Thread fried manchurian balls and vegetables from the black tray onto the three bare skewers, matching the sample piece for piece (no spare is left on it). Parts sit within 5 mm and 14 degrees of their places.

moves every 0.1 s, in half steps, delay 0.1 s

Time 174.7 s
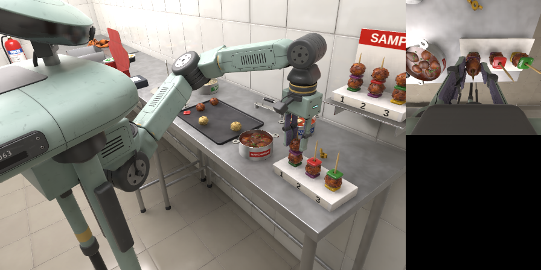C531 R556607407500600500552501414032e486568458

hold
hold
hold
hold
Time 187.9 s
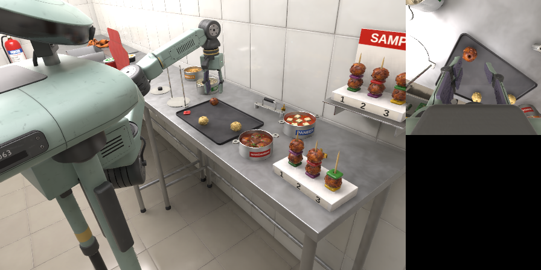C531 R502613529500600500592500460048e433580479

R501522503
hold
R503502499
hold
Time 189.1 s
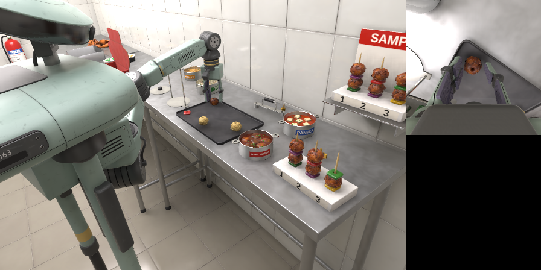C531 R502624531499600500592501460048e431585481

hold
R500504500500500500482
hold
hold
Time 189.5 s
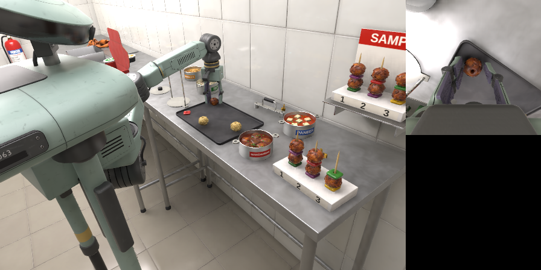C531 R502626531499600500592501460043e431586481

hold
hold
hold
R500498500
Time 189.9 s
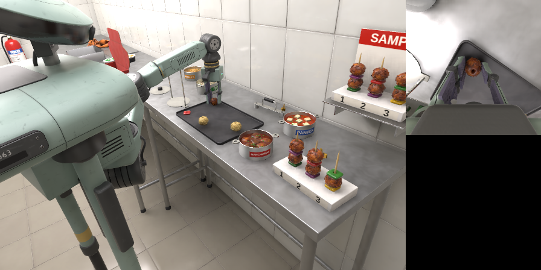C531 R502626531499600500592501460033e431586481

R500484500
R501466496
R511452476
R522448450500502500500
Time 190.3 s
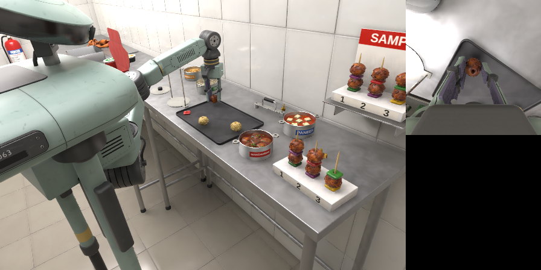C531 R502621531500600500592500460032e431584481

R537450420500506500500
R547456396500510500500
R553464385500512500500
R555468381498512499500
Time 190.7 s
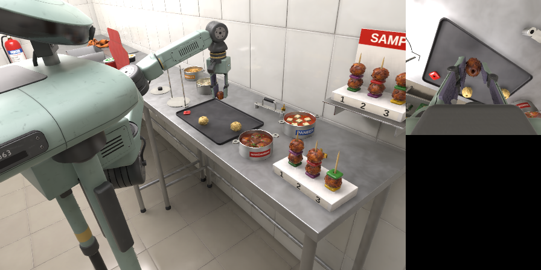C531 R511611513500600501590501456032e432579479

R555470380498514499500
R555470380498514499500
R555470380498516499500
R555472380497516501500
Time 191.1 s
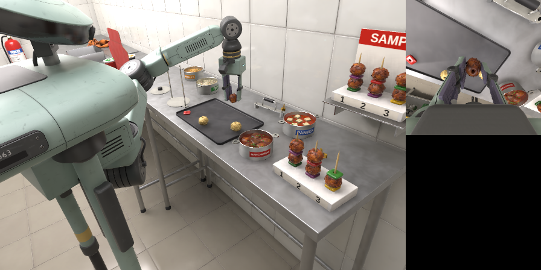C531 R522605489500600501585500448032e436574478

R556472378497516501500
R555472380498516499500
R554472383498518499500
R554470383500518500500
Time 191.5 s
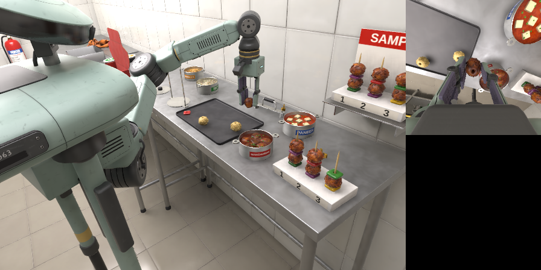C531 R534599463500600500578500438032e448570475

R555470381500518500500e571468466
R555470380498518499500e573468460
R554472383498516499500
R555472381498516499500
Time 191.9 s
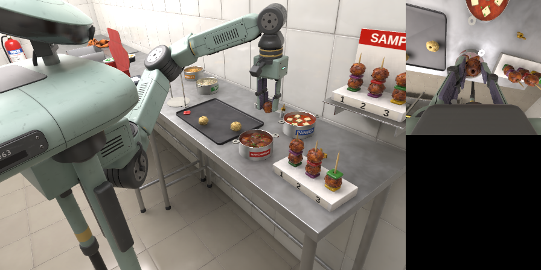C531 R545593438499600500569501428032e463563468

R552472383500516500500
R553472381498516499500
R554472383499516497500
R554472383499514497500
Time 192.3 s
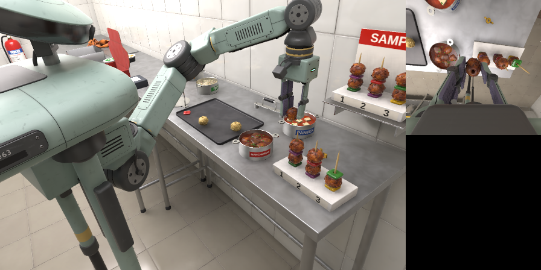C531 R557587413499600500561501420032e481559456

R555476381501512498500
R555484381500510500500
R547502396500508500500
R537518420499506497500
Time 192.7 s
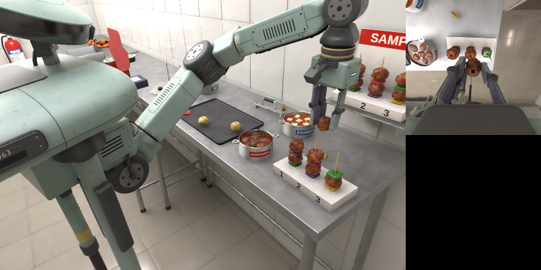C531 R568582389499600500554501416032e498556437

R523530453499504497500
R511532481
R503522497
R502510501
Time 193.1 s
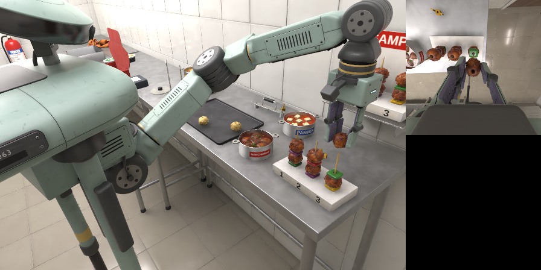C531 R572588380499600500551501414032e504559430

hold
hold
hold
R500510500
R500518500
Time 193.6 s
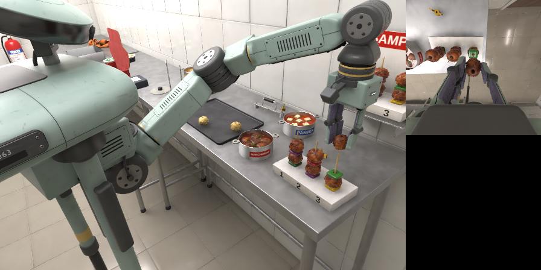C531 R572589380500600500552500414032e504559431

R499524502e497504509
R499528502e497504509
R500542500
R500554500
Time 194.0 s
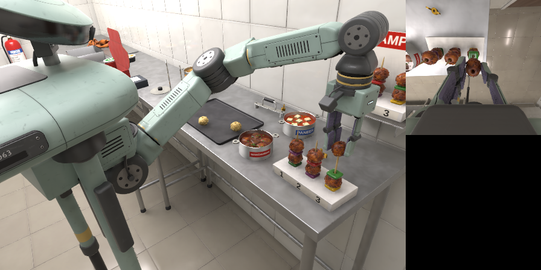C531 R572594380500600500552500414032e504560432

R500556500
R500544500
R500530500
R500520500
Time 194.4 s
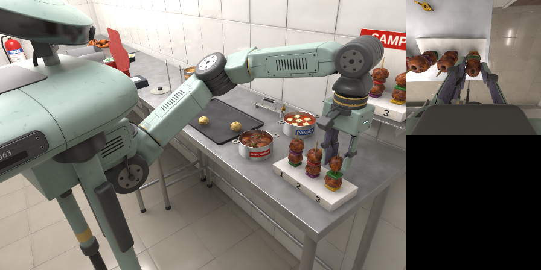C531 R572605380500600500552500414032e504564436

hold
R500504500500502500513
hold
hold
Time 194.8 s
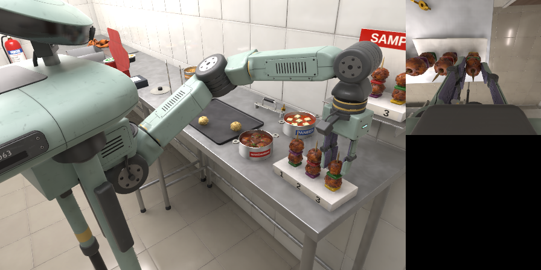C531 R572607380500600500551500414036e505566437

hold
hold
hold
R500486500
R500468500500500500540
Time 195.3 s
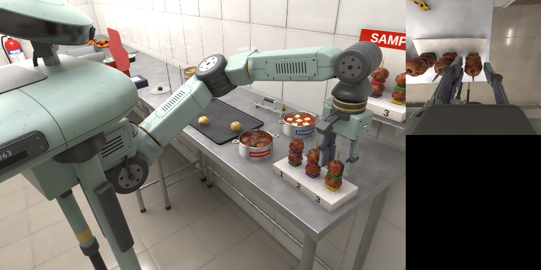C531 R572607380500600500551500414045e505566437

R498444499500500500540
R496430499500500500540
R478432501500500500540
R455450501500500500540e485490514
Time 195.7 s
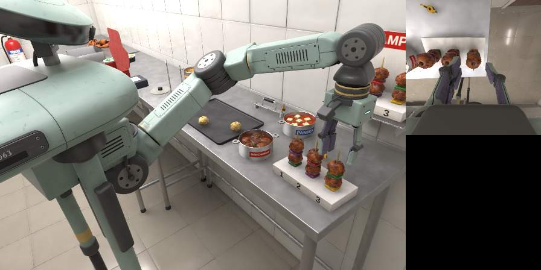C531 R572596380500600500551500414057e504562434

R427468504500500500540e473498539
R409486504500500500540
R407494505502500501538
R413498505
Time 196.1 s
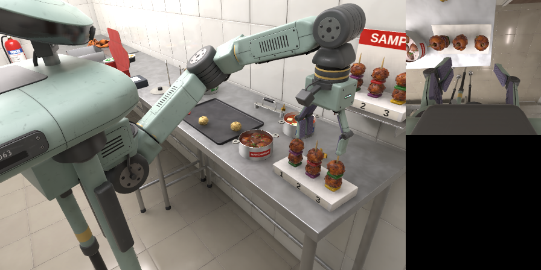C531 R558589381501600500551500414091e498560440

R435502503
R459502502
R480502502
R494502500
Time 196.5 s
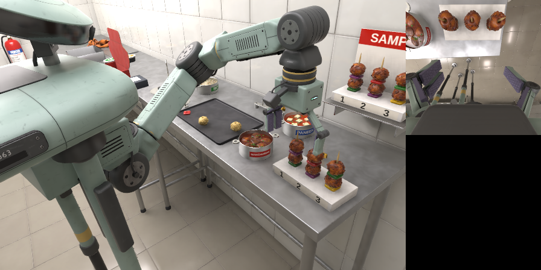C531 R545589381501600501551500414120e491558447

hold
hold
R500500500
hold
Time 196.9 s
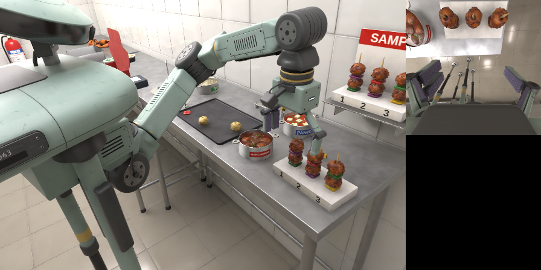C531 R544589381500600501551500414120e491558447

hold
hold
hold
hold
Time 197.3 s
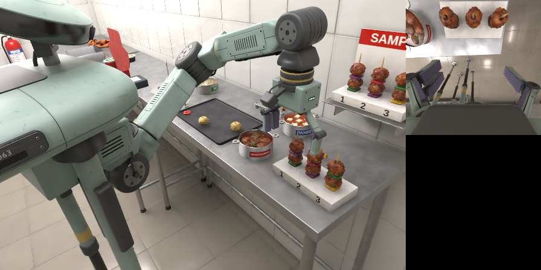C531 R544589381500600501551500414120e491558447

hold
hold
hold
hold
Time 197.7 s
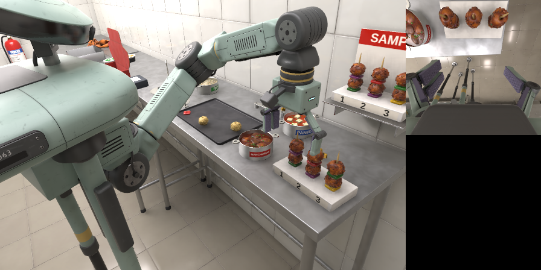C531 R544589381500600501551500414120e491558447

done
